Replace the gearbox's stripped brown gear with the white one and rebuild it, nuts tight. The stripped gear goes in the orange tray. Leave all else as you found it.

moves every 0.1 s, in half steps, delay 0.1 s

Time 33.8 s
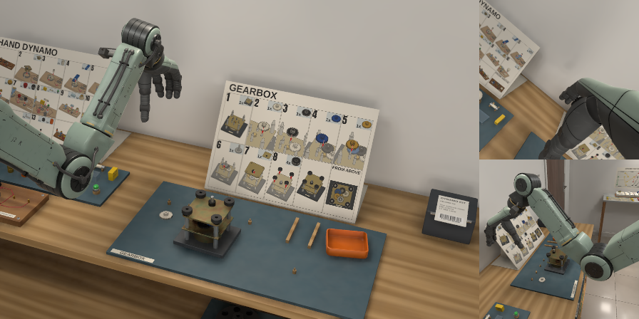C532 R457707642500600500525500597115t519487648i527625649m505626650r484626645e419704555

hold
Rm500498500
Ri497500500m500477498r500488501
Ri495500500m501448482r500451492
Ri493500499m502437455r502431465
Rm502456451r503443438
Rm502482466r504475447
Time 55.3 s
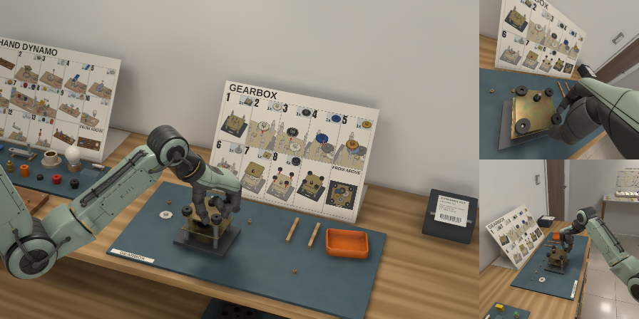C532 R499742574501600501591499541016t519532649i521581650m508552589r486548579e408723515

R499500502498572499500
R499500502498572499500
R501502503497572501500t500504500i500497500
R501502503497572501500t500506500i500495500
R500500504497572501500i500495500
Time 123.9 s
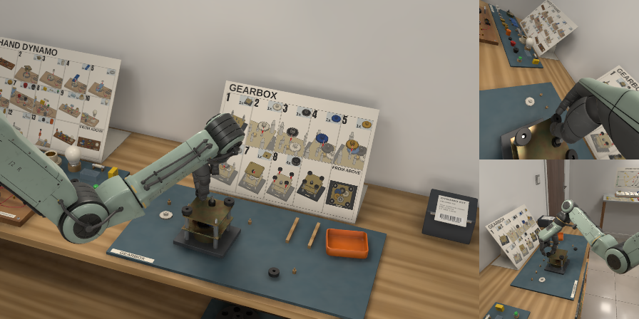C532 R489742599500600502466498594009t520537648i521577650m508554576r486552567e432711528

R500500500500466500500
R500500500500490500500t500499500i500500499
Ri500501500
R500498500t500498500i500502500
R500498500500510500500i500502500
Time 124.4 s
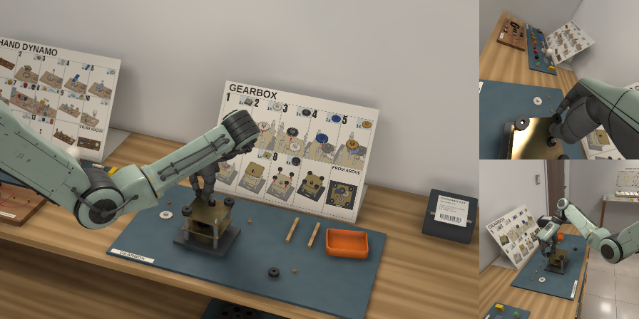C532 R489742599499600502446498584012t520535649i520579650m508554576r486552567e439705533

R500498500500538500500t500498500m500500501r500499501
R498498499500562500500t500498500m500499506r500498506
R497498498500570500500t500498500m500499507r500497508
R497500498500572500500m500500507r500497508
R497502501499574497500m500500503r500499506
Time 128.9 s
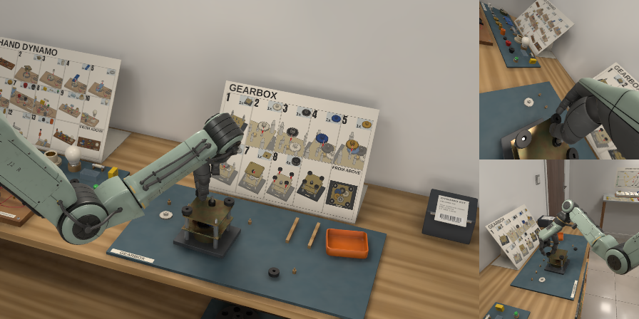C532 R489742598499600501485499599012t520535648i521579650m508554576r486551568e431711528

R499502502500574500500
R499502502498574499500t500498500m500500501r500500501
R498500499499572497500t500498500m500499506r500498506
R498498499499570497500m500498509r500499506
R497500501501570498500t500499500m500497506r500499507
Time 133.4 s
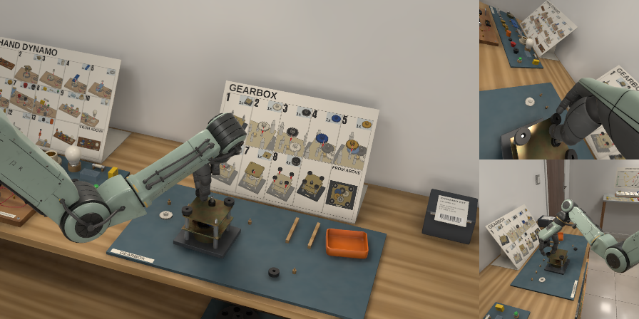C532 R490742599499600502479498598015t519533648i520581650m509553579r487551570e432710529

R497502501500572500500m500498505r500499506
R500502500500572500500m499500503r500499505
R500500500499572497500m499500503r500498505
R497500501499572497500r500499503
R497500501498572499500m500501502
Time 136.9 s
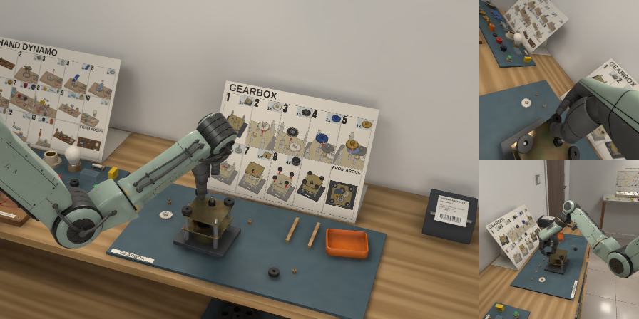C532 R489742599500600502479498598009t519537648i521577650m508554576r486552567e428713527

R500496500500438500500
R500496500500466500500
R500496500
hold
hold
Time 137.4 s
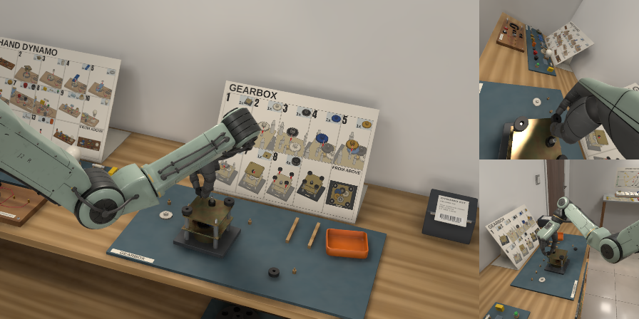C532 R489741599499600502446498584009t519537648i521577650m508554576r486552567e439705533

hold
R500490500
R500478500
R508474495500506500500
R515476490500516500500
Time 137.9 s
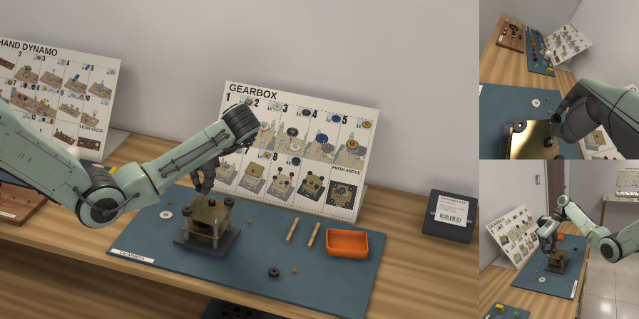C532 R490738598499600502447498585009t519537648i521577650m508554576r486552567e439704533

R524482484500526500500
R532490477500532500500
R542496469500540500500
R549500464498546499500
R552508463498548499500
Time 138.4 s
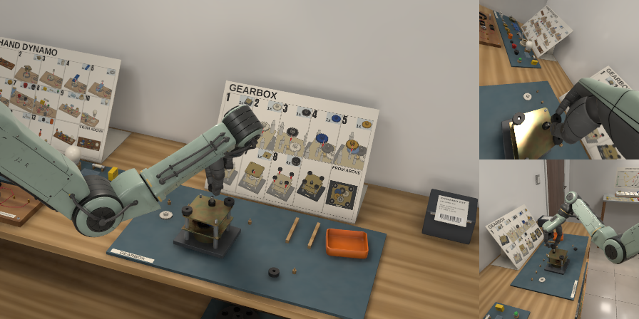C532 R499734592499600502475498597009t519537648i521577650m508554576r486552567e439706528

R548514466500550500500
R538516471501544498500
R531514479499534497500
R525514482498526499500
R524518484500522500500
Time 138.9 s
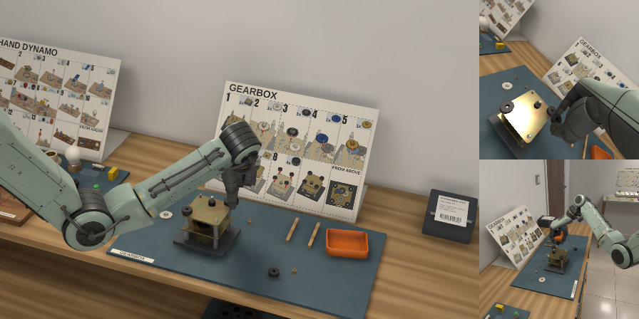C532 R510738584500600501515499599009t519537648i521577650m508554576r486552567e436710522

R524524484501526498500
R524532484499534497500
R528542480498544499500
R535548477499550497500
R537552473499554497500
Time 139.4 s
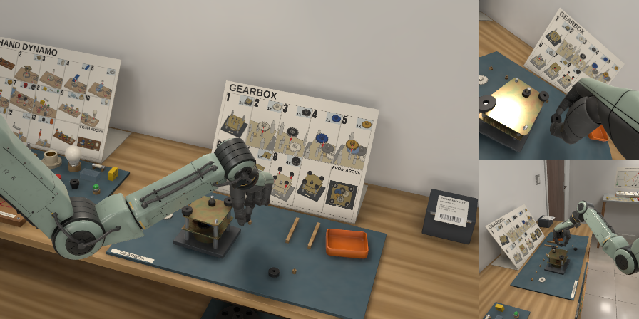C532 R518747579500600501547499588009t519537648i521577650m508554576r486552567e432713519

R536552475501552498500
R528546480501544498500
R521536484499536497500
R512534491498520499500
R505536496498506499500
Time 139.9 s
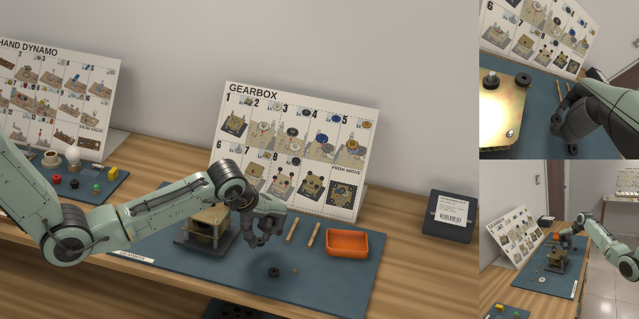C532 R526759573501600501578498562009t519537648i521577650m508554576r486552567e426716518

R503530499
R500520500
R499508502
hold
hold
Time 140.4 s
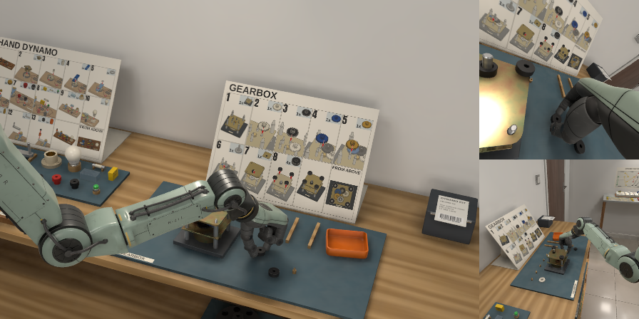C532 R526765572501600501579498561009t519537648i521577650m508554576r486552567e425717517

hold
Rt501509497i502490497
Rt500503499i500496499
Rt500499500i500501500
hold
Ri500501500
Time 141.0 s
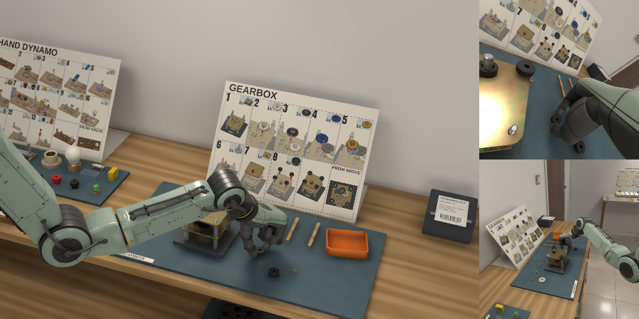C532 R526765572501600501579498561011t519536648i521578650m508554576r486552567e425717517

Rt500499500i500501500
Rt500498500i499502500
hold
Rt500498500i500501500m500499503r500499502
Rt500498500m500499507r500498506
R500498500t501498500m500498509r500499506
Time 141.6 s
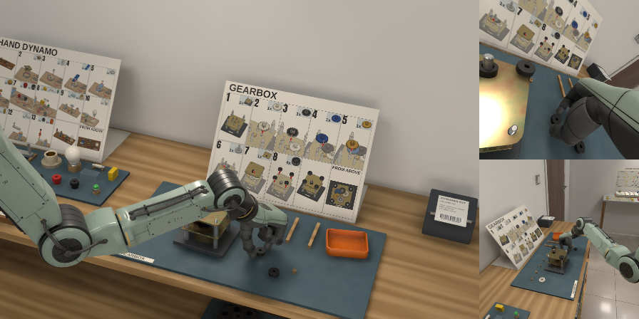C532 R526765572501600501579498561014t519533648i520581650m508553577r486551567e425717517

R500492500i500501500m500500508r500499507
R500482500500502500500t500497500i499502500m500500506r500499506
R495468504500506500500t500496500i499504500m500500503r500499505
R487456511500510500500m500500502r500499503
R474444524500522500500
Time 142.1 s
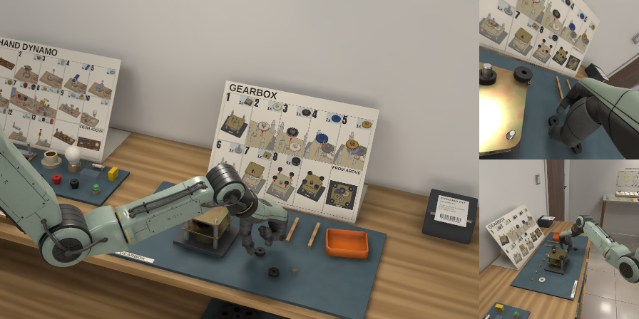C532 R526761573502600501580498560019t519530648i520583650m508552588r487549578e425717518

R461434538500536500500r500500501
R453428544500546500500m500501501
R449430547499548502500
R450442549499542502500
R454456547497536501500
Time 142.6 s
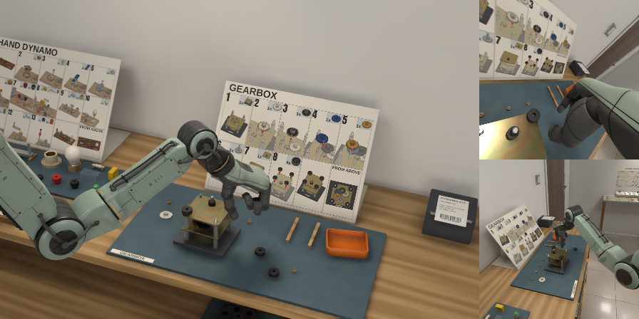C532 R516743583502600501596498529022t519528648i520585650m508552589r487548580e420717525

R462472536497528501500
R473484526500520500500
R485498514500510500500
R494508506499502502500
R499508502
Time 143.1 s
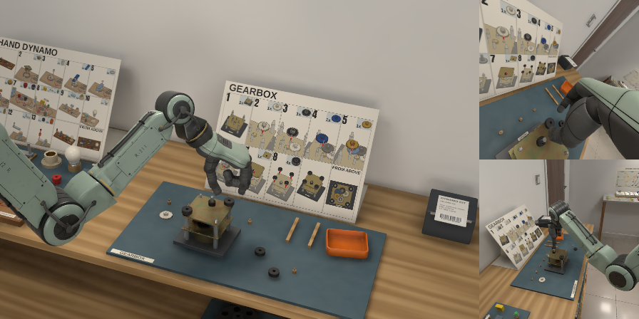C532 R507736591503600500600497506022t519528648i520585650m508553590r487548580e418716532

hold
hold
hold
hold
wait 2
R497508501t500502501i500497500
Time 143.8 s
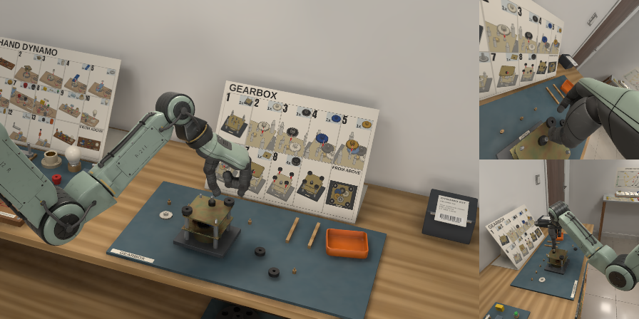C532 R506737592502600500600498506022t519528648i520585650m508553590r487548580e418716532

R497514501t500501500
R498520499t501507499i501493499m500500498r500500498
R500522500t500502500i500498500m499500500r500500501
R500520500t500503500i500496500m499500500r500499500
R500514500t500507499i501492499m500500496r500500497
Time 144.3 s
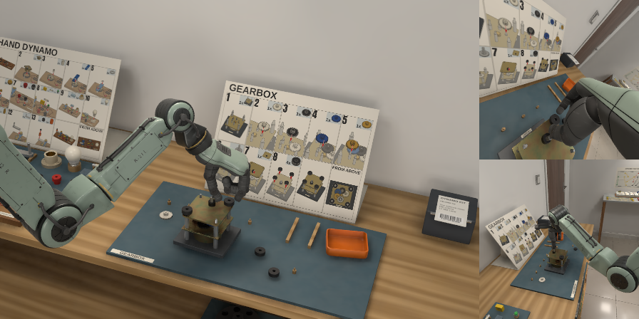C532 R506741592502600500600498506015t520533648i520581650m508553589r487548579e417717531

R500508500t501512498i502487497
Rt501511497i502487496m500500496r500500496
R497502501t501511497i502486496m500500496r500500497
R497502501500496500500r500500497
R497502501500472500500m500500496r500501497
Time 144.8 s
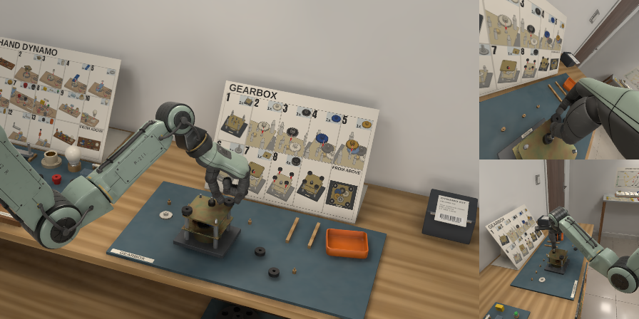C532 R506743592502600500600498507008t520538647i521577649m508553583r487548574e416717531

R498502499500446500500m500500496r500501497
R498502499500434500500r500501497
R498502499502430501500m500501497r500501497
R500502500502430501500
R500502500500432500500m500501498r500501498
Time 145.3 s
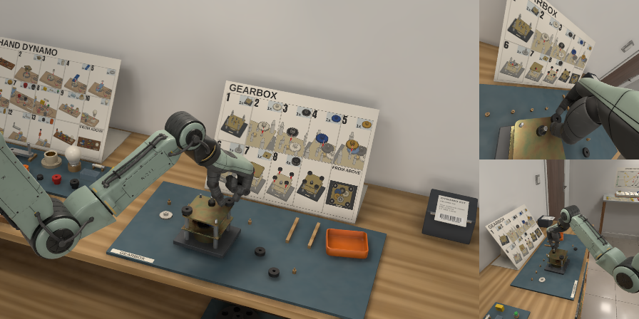C532 R507743591502600501582498557008t520538647i521577649m508553577r487550569e417718525

R498502499500432500500
R500502500501430503500
R500502500501430503500
R500502500502432501500
R500502500502432501500
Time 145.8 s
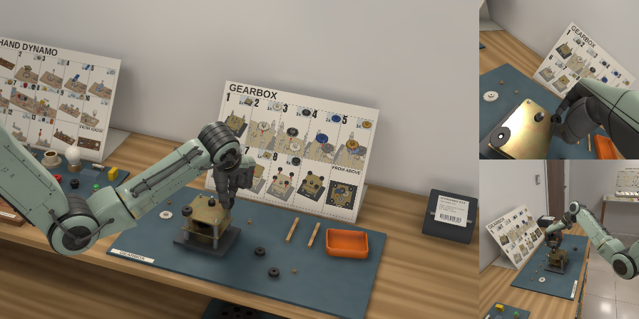C532 R507743591501600501530498595009t520537647i521577649m508554576r486551568e428714523

R499502502499432502500t501509498i502490498r500501500
R499502502499434502500t500503499i500497499
R499502502499444502500t500500499i500501500r500499500
R500502500500492500500t500500499r500499500
R500500500500546500500t500499500i500501500
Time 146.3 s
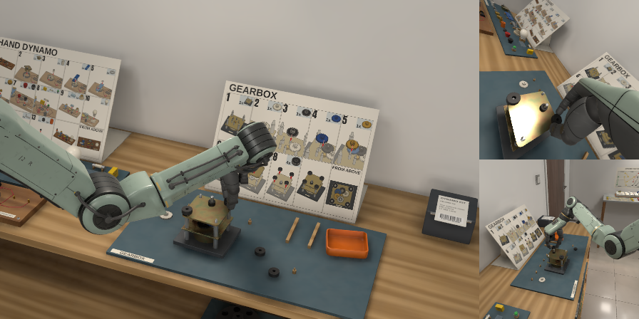C532 R507743592500600501475499597011t520535647i521578649m508554576r486551568e443704528

R497498498500570500500i500501500
R496498500501572498500
R499500502501572498500
R502500501500574500500
R500498500500572500500
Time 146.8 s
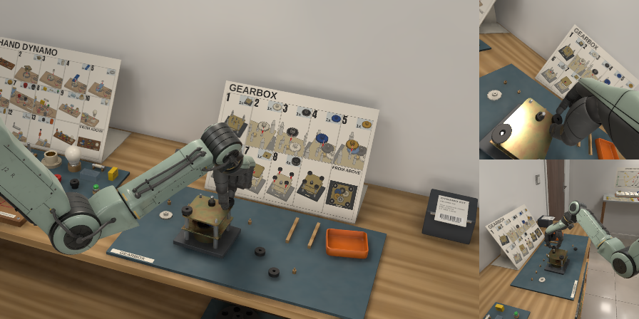C532 R506743591500600501539499592012t520535647i521579649m508554576r486551568e429714523

R498496499499570497500
R498494499499568497500
R499492502499568497500
R499494502498568499500
R499496502498570499500
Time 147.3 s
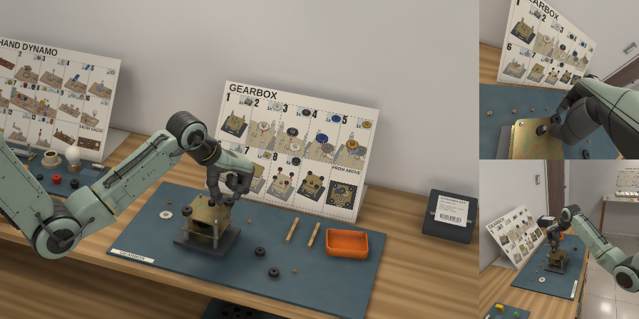C532 R506742591501600501588498548013t520535647i521580650m508554576r486551568e418718525

R502498501498570499500
R499498502498570499500i500499500
R499502502498572499500m500500501r500500501
R501504503498572499500t500497501i500502500m500498510r500498509
R501506503497572501500t500500501m500498514r500498512
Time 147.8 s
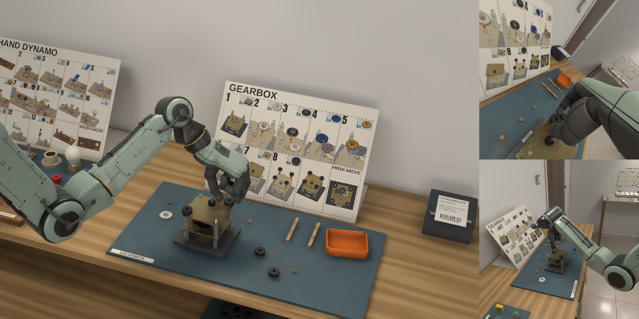C532 R506742591502600500598498482012t520535648i521579650m508554577r487550569e417716534

R499506502499572502500t500502501
R499504502499572502500t500504500i499502500
R500500500497570501500t500501500i500499500m500501501
R500498500497528501500i499502500
R500498500500468500500t500501500i500498500
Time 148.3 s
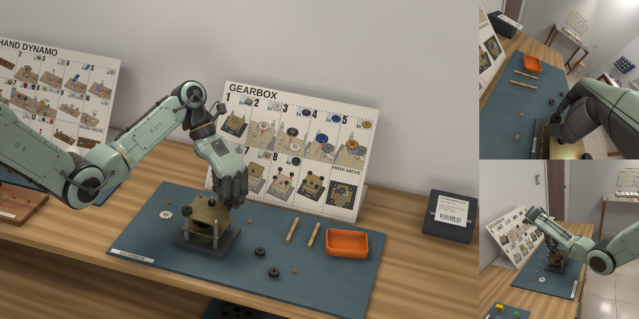C532 R506743592502600499568498426012t520536648i520582650m508552590r487549580e425705548

R499500497500436500500i500497500
R498498496500428500500
R499500497500426500500i500497500
R500502500500426500500i499500500
R502502501502428501500t500506499i501495499m500500499r500500499
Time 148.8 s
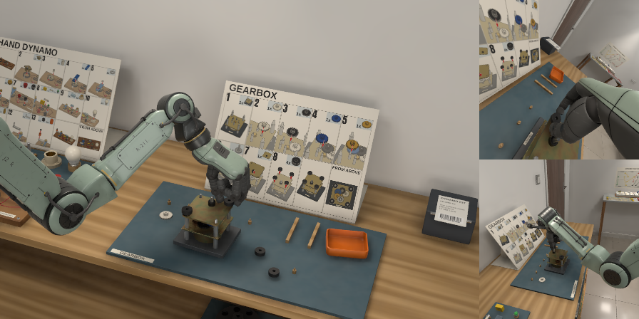C532 R506743591502600499598498478010t520537649i520580650m508553590r487549580e419713538

R501500498502428501500t501511497i502489497m500499496r500500496
R499498497501428498500t501514496i502486497
R501498498503430499500i502487497m500500496r500500496
R501498498502432501500t500513496i502487496m500500496r500500497
R501498498502432501500i502487496m500500496r500500497
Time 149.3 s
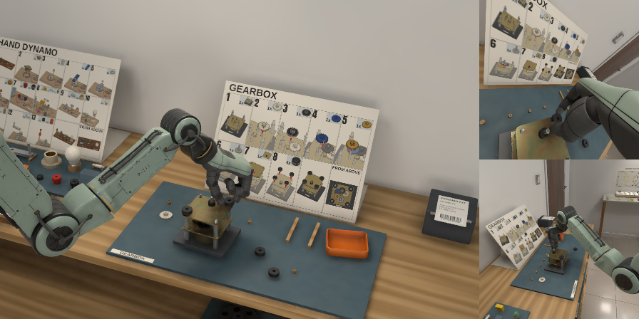C532 R506743591502600500589499545007t521539648i521578650m508552585r487549575e416718526

R503498499502430501500m500500496r500501497
R503498499502430501500m500500496r500501497
R503498499502430501500
R502498501502428501500t500514496m500500497r500501497
R502498501502428501500
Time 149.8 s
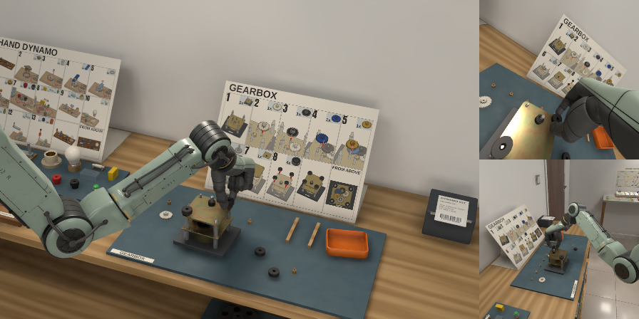C532 R507743591501600501542499591007t521538648i521578649m508552579r487550571e425716523

R502498501501428503500m500501498r500501498
R502498501501426503500t500508498i501493498m500501500
R502498501499426502500t500501500i500499500m500500501r500499501
R501498503500442500500t500499500i500501500
R499498502502470501500
